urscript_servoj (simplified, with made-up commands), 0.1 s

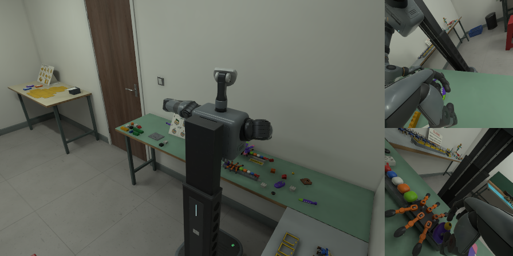R joints 64 3 -93 52 -76 87 46, 331 94 833, 0 -1 -100, -97 -24 1, 15, tips 17 23 108, 26 64 109, 6 45 63, -14 43 56. L joints 26 78 -42 72 115 -98 -133, 397 520 922, -2 -2 -100, 59 81 -3, 14, tips 18 -25 108, 26 -67 109, 6 -44 75, -13 -40 67. Torso joints 759. Base. Camera -986 -601 1889, 70 54 -46, 61 -79 0
right: servoj([1.1245, 0.0496, -1.6306, 0.9147, -1.3312, 1.5143, 0.7995])
right: rq_move(215)
right: set_thumb([0.017, 0.023, 0.108])
right: set_index([0.026, 0.064, 0.109])
right: set_middle([0.006, 0.045, 0.063])
right: set_ring([-0.014, 0.043, 0.056])
left: servoj([0.4612, 1.3700, -0.7358, 1.2571, 2.0104, -1.7055, -2.3129])
left: rq_move(219)
left: set_thumb([0.018, -0.025, 0.108])
left: set_index([0.026, -0.067, 0.109])
left: set_middle([0.006, -0.044, 0.075])
left: set_ring([-0.013, -0.040, 0.067])
set_torso([0.759])
set_base([0.000, 0.000, 0.0000])

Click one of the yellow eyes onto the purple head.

right: servoj([1.1392, 0.0648, -1.6198, 0.9490, -1.3240, 1.5235, 0.8205])
right: rq_move(219)
right: set_thumb([0.017, 0.025, 0.108])
right: set_index([0.026, 0.065, 0.109])
right: set_middle([0.006, 0.044, 0.066])
right: set_ring([-0.014, 0.042, 0.059])
set_base([0.000, 0.000, -0.0001])
